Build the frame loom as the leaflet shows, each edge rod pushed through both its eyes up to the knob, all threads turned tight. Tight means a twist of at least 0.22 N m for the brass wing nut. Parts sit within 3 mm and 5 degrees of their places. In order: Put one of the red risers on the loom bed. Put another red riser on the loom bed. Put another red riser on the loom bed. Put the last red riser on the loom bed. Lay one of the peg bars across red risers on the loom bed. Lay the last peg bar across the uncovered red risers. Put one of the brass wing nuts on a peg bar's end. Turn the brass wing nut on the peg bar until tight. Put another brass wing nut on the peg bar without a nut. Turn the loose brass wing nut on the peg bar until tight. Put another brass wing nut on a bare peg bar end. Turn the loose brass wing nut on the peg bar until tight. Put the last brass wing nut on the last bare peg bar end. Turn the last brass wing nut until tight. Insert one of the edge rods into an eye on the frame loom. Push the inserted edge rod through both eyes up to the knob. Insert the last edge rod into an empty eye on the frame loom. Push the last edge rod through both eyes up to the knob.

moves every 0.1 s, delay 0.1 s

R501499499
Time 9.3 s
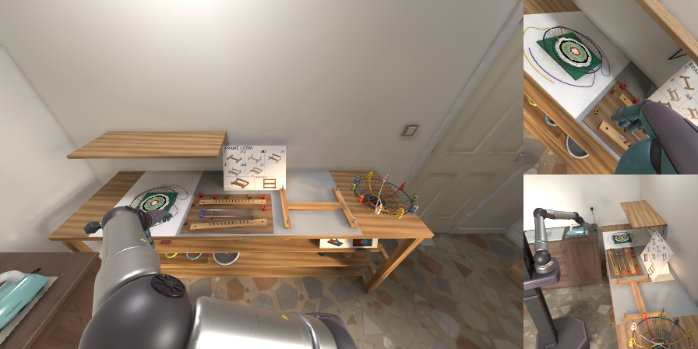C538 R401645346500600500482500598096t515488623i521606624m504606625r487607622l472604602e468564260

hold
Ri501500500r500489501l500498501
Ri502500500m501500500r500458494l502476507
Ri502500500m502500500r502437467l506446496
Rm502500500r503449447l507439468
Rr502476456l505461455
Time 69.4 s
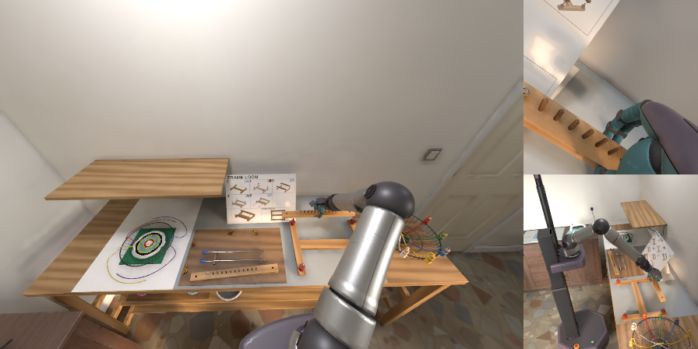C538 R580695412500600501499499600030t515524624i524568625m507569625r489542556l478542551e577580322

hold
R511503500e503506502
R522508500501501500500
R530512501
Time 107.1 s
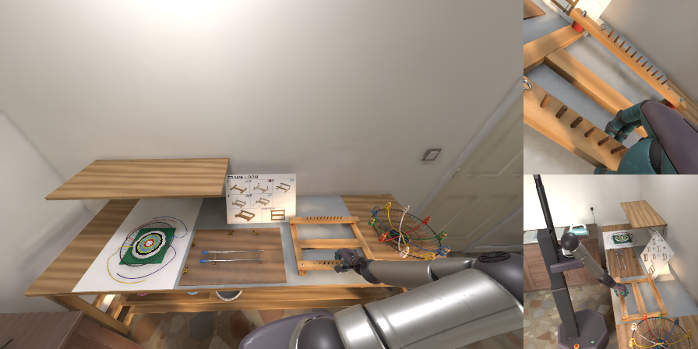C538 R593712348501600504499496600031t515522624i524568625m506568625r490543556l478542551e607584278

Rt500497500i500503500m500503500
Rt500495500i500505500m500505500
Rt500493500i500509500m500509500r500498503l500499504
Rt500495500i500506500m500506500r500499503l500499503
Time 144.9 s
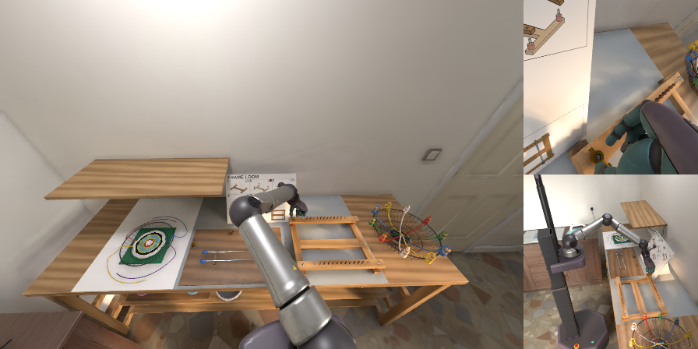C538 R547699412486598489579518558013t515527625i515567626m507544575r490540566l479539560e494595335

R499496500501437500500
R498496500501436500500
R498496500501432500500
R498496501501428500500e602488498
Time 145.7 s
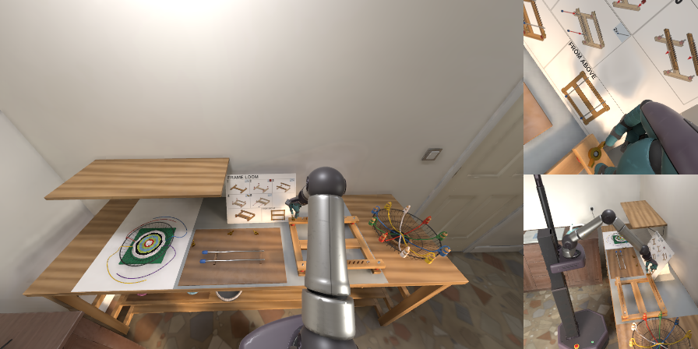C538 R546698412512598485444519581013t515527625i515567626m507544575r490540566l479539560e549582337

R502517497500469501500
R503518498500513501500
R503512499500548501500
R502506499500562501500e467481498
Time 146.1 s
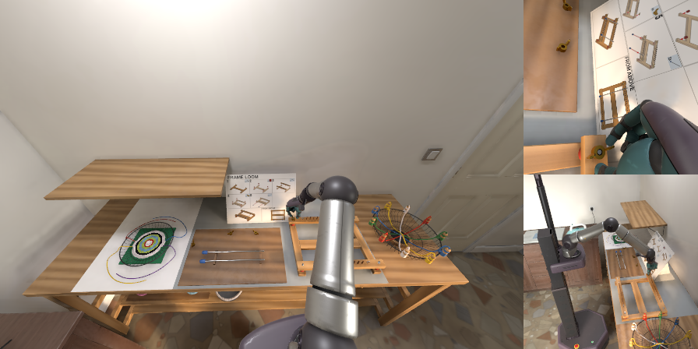C538 R546703411515598489423518561013t515527625i515567626m507544575r490540566l479539560e552586338

R503501500501564500500
R503500501501561500500
R503499501501557499500
R503499500500554499500
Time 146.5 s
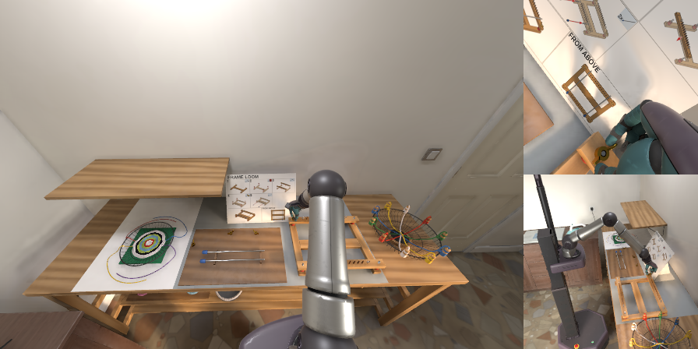C538 R546704412503598483481518596013t515527625i515566626m507544575r490540566l479539560e537581338

R502498500500550499500
R502498499500548499500
R502498499501548499500
R502498498501550499500
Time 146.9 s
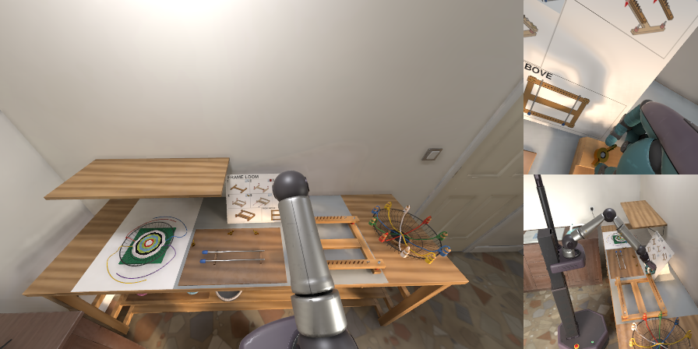C538 R547704412494598483536518592013t515527625i515566626m507544575r490540566l479539560e510587338

R502499498501553499500i499501500
R502499497501557499500
R503499497501562499500i499500499
R503499496501565499500e475563499
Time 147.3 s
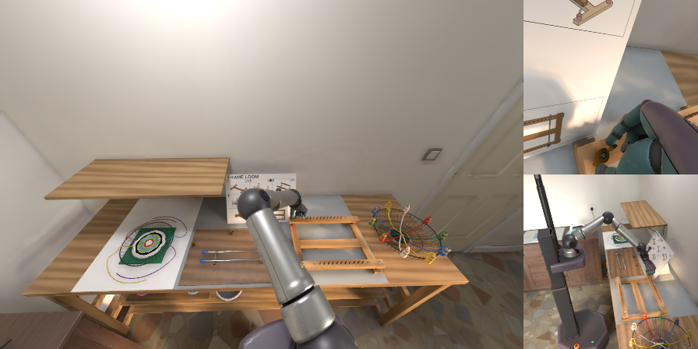C538 R547704411486598490581518556013t514527625i515567626m507544575r490540566l479539560e488606336

R503499496501568499500
R502500496500569500500t501500499
R501500497500569500500t502501499
R501500498500566500500i499500500
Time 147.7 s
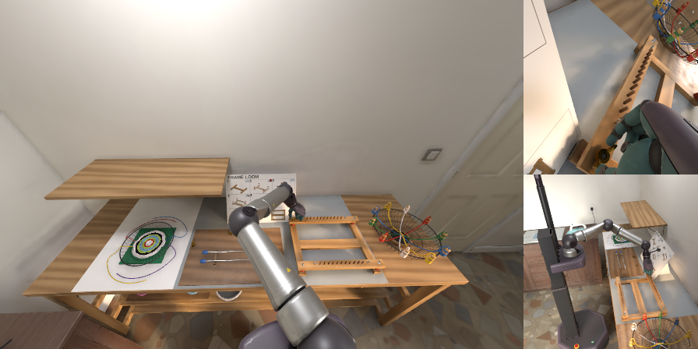C538 R547704411483599503598517486014t514527624i515567625m507544575r490540566l479539560e489621338

R501499498500548500500
R502499499500527500500i500500501
Rt503500500
hold
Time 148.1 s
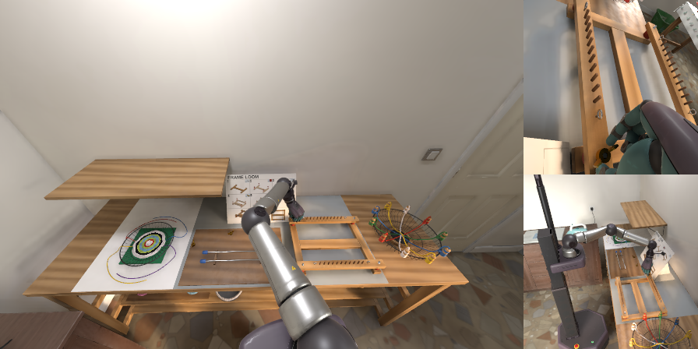C538 R547704411488599510578516440014t514527624i515567625m507544575r490540566l479539560e496624342

Rt503500501
hold
R502499500500493501500t503501501e496501497
R502497501500471501500
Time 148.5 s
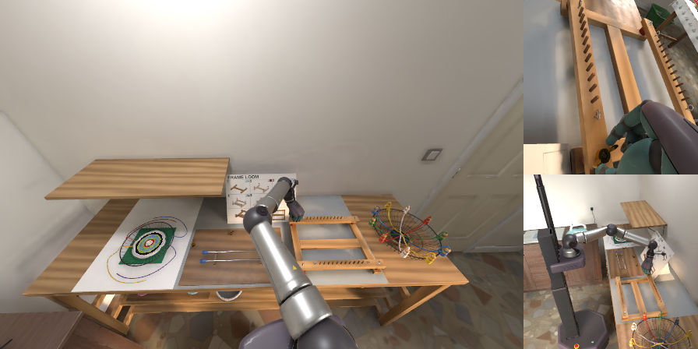C538 R547704411487599510578516439014t514526625i515567626m507544575r490540566l479539560e496624342

R502494502500447501500t503501500
R501490502500429500500e464471479
R501487501500423499500e473460481
R501486500500424499500t498500500e495441488
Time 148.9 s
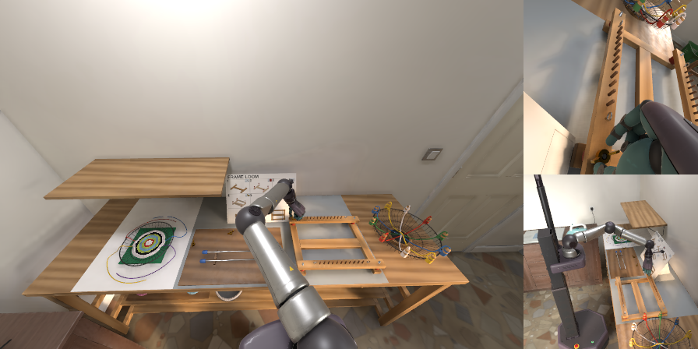C538 R547702412482598502598518490013t517527625i515567626m507544575r490540566l479539560e487616336

R501487500500426499500e527420496
R500489500500428499500e556412502
R498492500500429500500e581418504
R497494500501430500500
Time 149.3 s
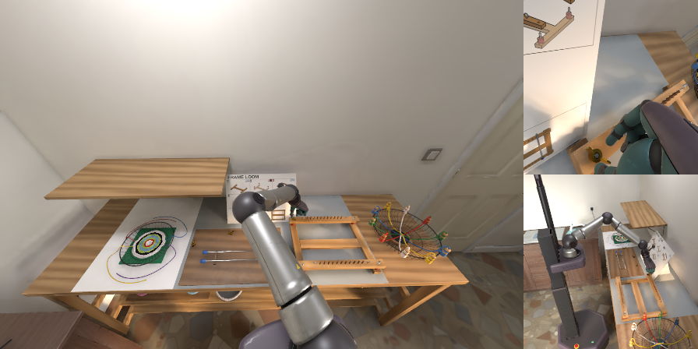C538 R547699411487598487573518566013t515527625i515567626m507544575r490540566l479539560e500590336

R497495501501430500500
R497495502501429500500
R498495502501426500500
R498496501501423501500
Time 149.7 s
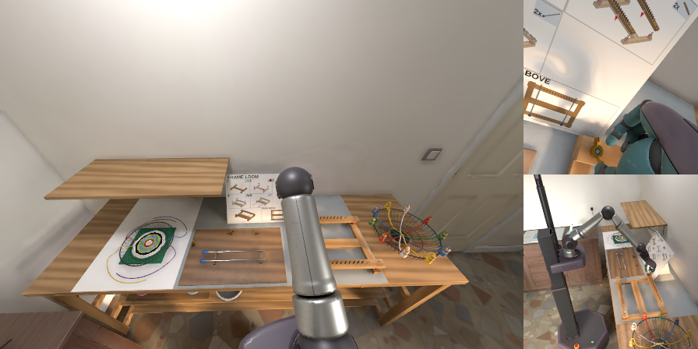C538 R546698411500598481505519598013t515527625i515567626m507544575r490540566l479539560e535577336

R499498500501421502500e584524498
R500502499500420502500
R500509497500420502500
R501515496500442502500
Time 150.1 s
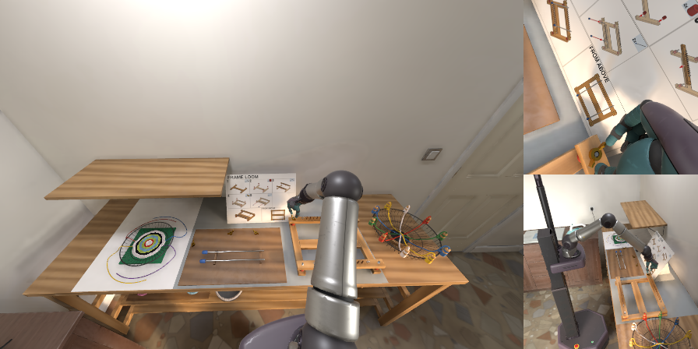C538 R545698412515598488427519566013t515527625i515567626m507544575r490540566l479539560e558586336

R502519497500487501500
R503516498500531501500
R502510499500559500500
R502504500500568500500
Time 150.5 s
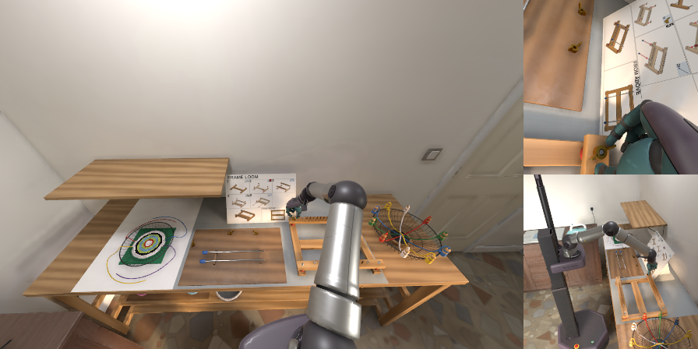C538 R546703412515598490418518555013t515527625i515567626m507544575r490540566l479539560e559589337

R503500501501568500500
R503499501501564500500
R503499501501560500500i500499499
R503499500500555499500
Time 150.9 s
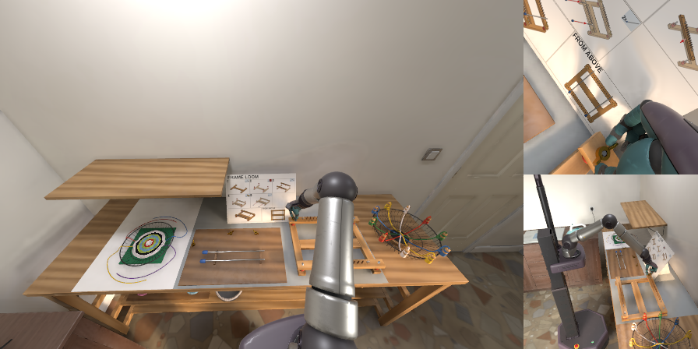C538 R546704412504598483478518596013t515527625i515567626m507544575r490540566l479539560e543581338

R502498500500552499500e405509504
R502498499501550499500
R502498499501550499500
R503498498501551499500
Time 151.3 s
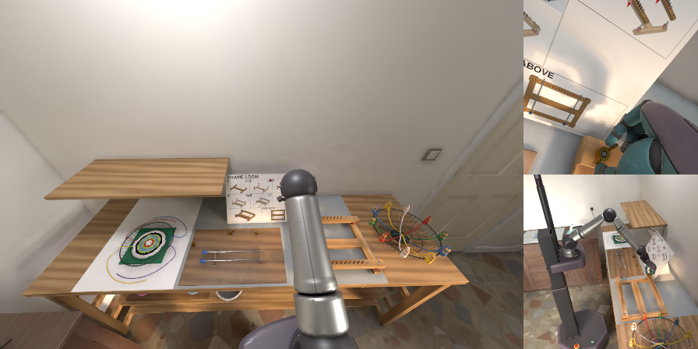C538 R546704412494598483535518592013t515527625i515566625m507544575r490540566l479539560e514585338

R503498498501554499500i499501501
R503498497501559499500
R503499497501564499500
R503499496500569499500e470566499
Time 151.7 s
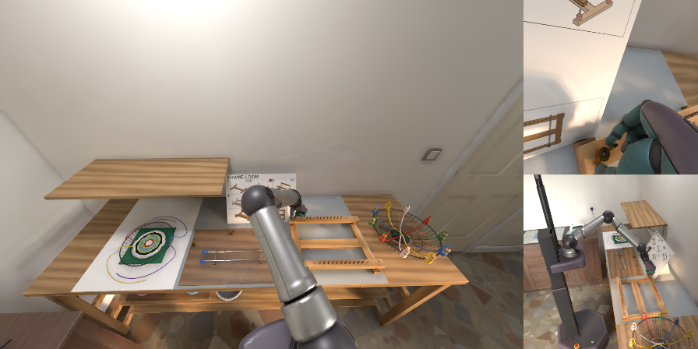C538 R547704411485598490581518555013t515527625i515566626m507544575r490540566l479539560e490603336

R503499496500572499500
R502499496500573499500
R501500496500573500500t501500499
R501500497500563500500
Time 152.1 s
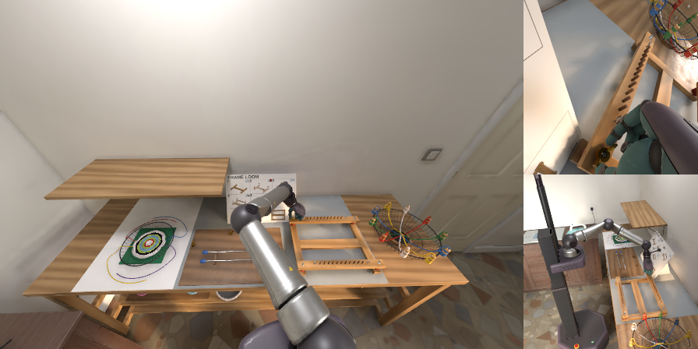C538 R547704411483599504597517481014t514527625i515567626m507544575r490540566l479539560e490619339

R502499497500542500500
R502499498i500500499
hold
hold
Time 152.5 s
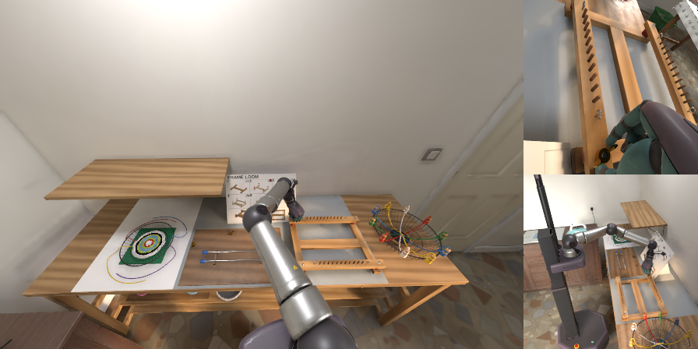C538 R547704411488599511578516440014t514526624i515567625m507544575r490540566l479539560e497622342

Rt502502500
R502499500500497500500
R502497501500478501500e486497493
R502495501500453501500t503502500
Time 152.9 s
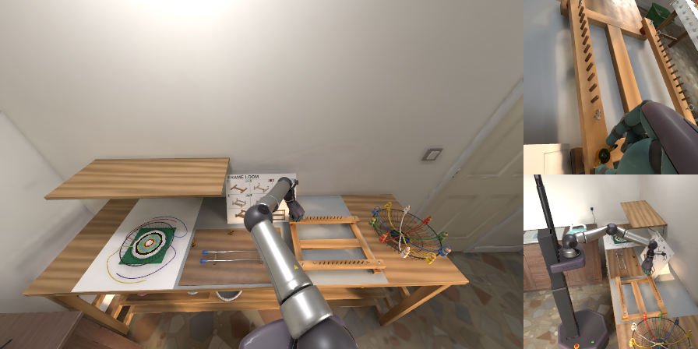C538 R547704411487599510579517441014t514526624i515567625m507544575r490540566l479539560e496622342

R501491502500433500500t503502500
R500487501500424500500t502502500
R500486501500423499500t499500500
R501486501500425499500e517430493
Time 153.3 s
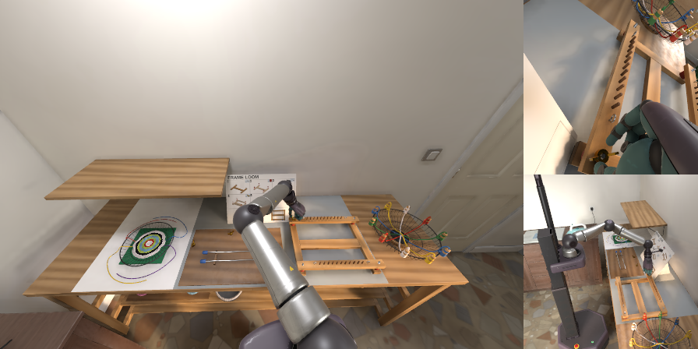C538 R547702412482598499598518506012t517528624i515567625m507544575r490540566l479539560e488610336

R500489501500427499500e544423499
R500491500500429499500
R498493500500430500500
R498495501501430500500
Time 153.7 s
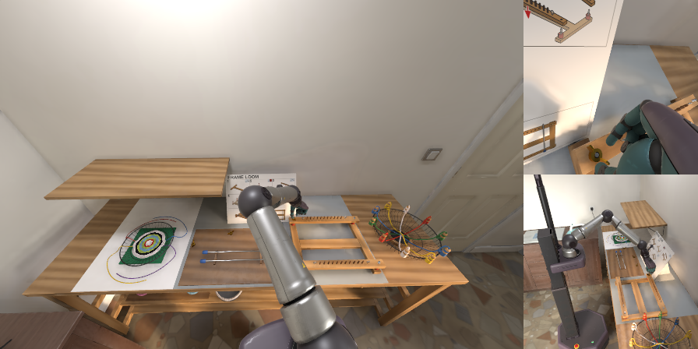C538 R547699411489598485563518575013t516528624i515567625m507544575r490540566l479539560e506586336

R497496501501429500500
R498495502501426501500
R498495502501424501500
R498496501501421502500e589521497
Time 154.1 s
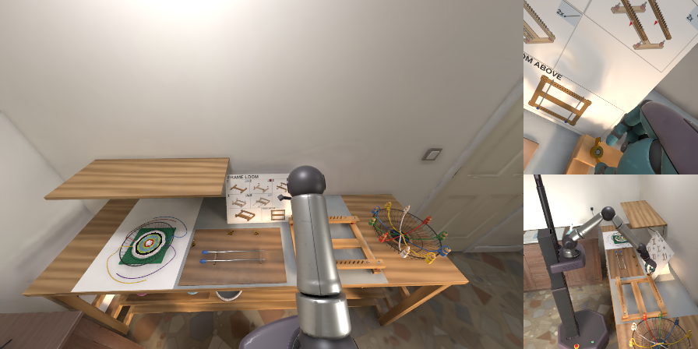C538 R546698411503598481490519598013t515528624i515567625m507544575r490540566l479539560e542577335

R499500499501421502500
R499507498500420502500
R501514496500431501500
R502518497500473501500
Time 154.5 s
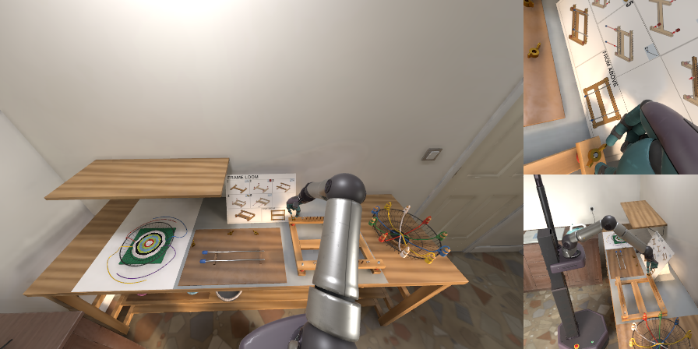C538 R545699412516598491418519554013t515528624i515567625m507544575r490540566l479539560e560589337

R503517498500519501500
R503511499500555501500
R503505500500568500500
R503501501501569500500
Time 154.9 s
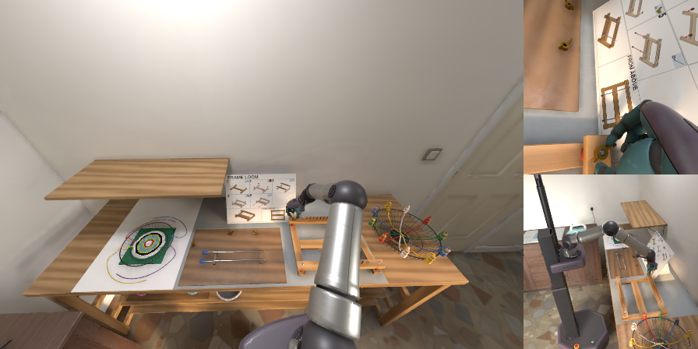C538 R546704412513598488427518566013t515528624i515567625m507544575r490540566l479539560e558587337

R503499501501565500500i500499501
R503499501501560500500
R503498500501555499500
R502499500500551499500
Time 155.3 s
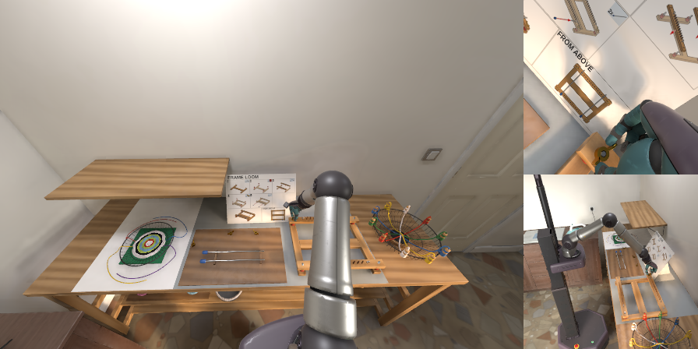C538 R546704412502598482489518598012t515528624i515566626m507544575r490540566l479539560e539581338

R501498499500549499500e404517503
R502498499500549499500i499500500
R502498499501550499500
R502498499501552499500
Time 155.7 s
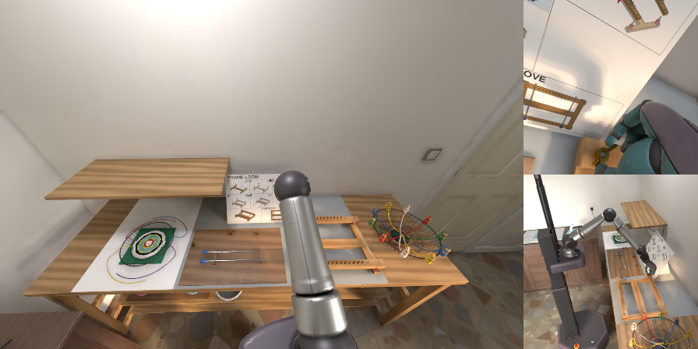C538 R547704412492598483542518589013t515527624i515566626m507544575r490540566l479539560e509588338

R502498498501556499500
R502499497501562499500
R503499496501568499500t501500500i500500499
R503499496501572499500
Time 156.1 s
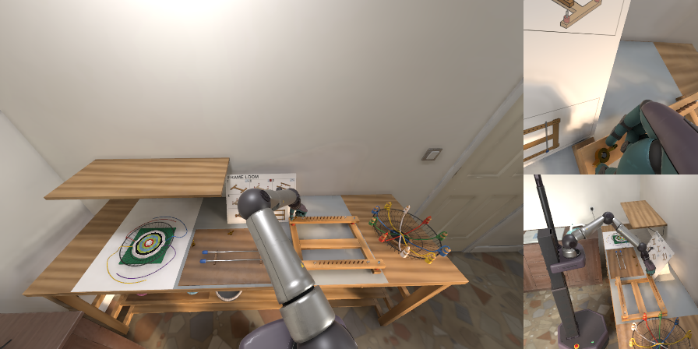C538 R547704412484598492587518546013t514527624i515567626m507544575r490540566l479539560e489606336

R503499496500574499500i500500499e506549510
R502500497500575499500e525542518
R502500497499570500500
R502500497499550500500
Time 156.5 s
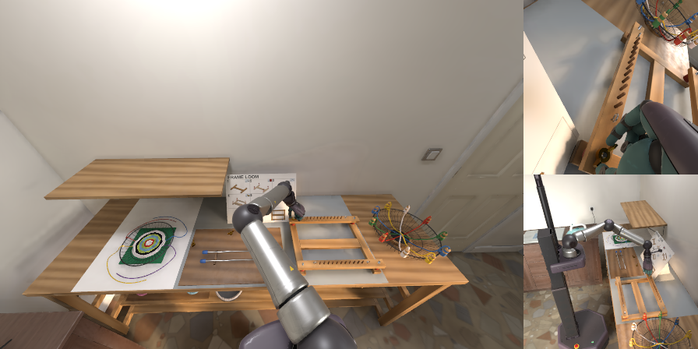C538 R547704412484599506593517468013t514527624i515567625m507544575r490540566l479539560e492620340

hold
Rt503499501i500500501
hold
hold
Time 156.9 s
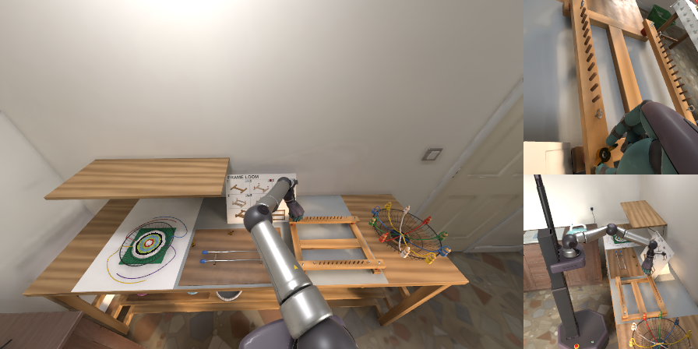C538 R547704411487599510578516439014t514526625i515567625m507544575r490540566l479539560e497622342

R502499500500496500500t503501500
R502498501500475500500
R502496502500451500500t503502500
R502492502500432500500e466472481
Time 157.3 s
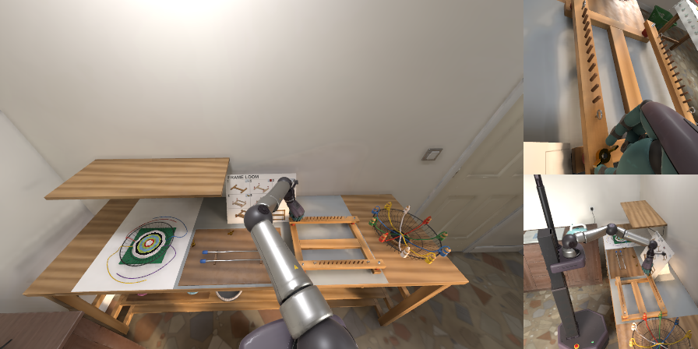C538 R547704411486599509585517450014t515526625i515567626m507544575r490540566l479539560e494620340

R501487501500424500500t501502499e473460481
R501485500500423500500t499500499e492445486
R501485500500425499500t498500500e520427493
R500488500500427499500t498499500e547422500
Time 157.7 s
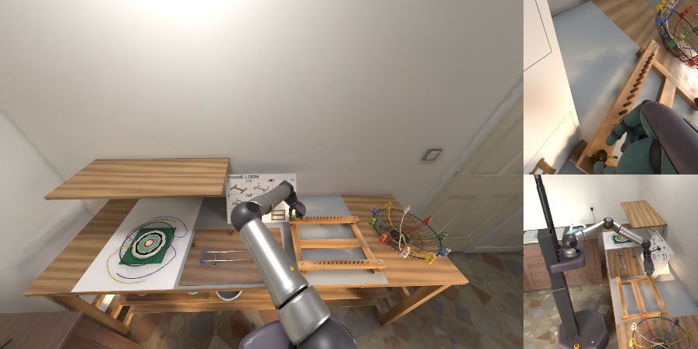C538 R547700412483598494594518529013t517528624i515567626m507544575r490540566l479539560e489603336

R499492500500429499500
R498494500500429500500
R498496501501429500500
R498495502501427501500
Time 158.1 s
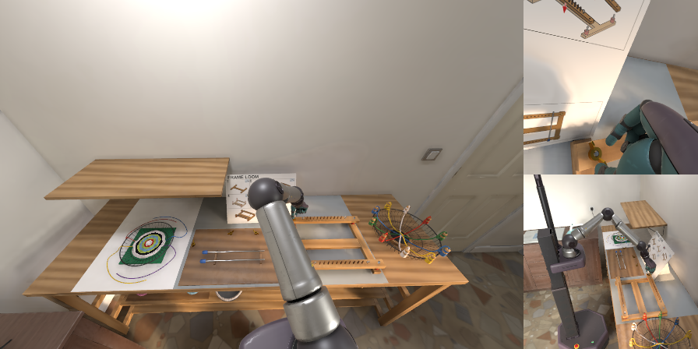C538 R547699411492598482545519587013t515527624i515567626m507544575r490540566l479539560e516581337

R498495502501425501500
R498494502501422501500
R499496500501421501500
R500501499501420502500
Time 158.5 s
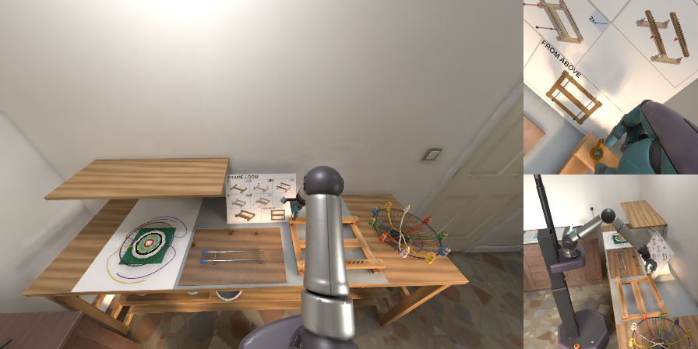C538 R545698412508598482465519592013t515527624i515567626m507544575r490540566l479539560e551580335

R501508497500420502500e544549510
R502515497500438502500
R503518497500482501500
R503516498500528501500
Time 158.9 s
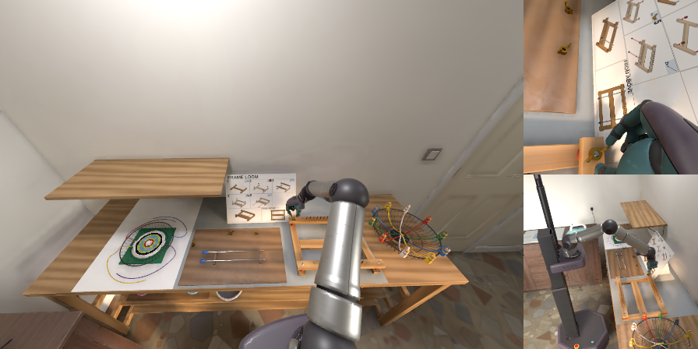C538 R546701412517598494409518537013t515527624i515567626m507544575r490540566l479539560e562593337

R502510499500559501500
R502504500500569500500
R503501501501569500500i500499499
R503500501501564499500
